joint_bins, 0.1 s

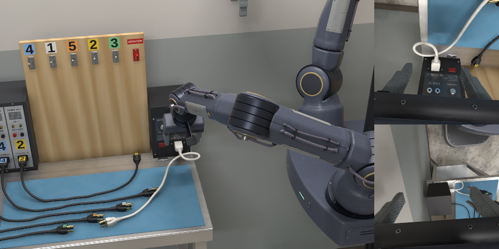R joints 42 -16 28 81 -13 107 -18, 277 -350 475, 0 0 -100, 0 100 0, 110. L joints -11 66 40 79 -43 46 -30, 473 -185 131, 0 -46 -89, 100 -1 0, 80. Torso joints 491. Camera 673 1334 1155, -12 -84 -54, -99 15 -1

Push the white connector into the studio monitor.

done
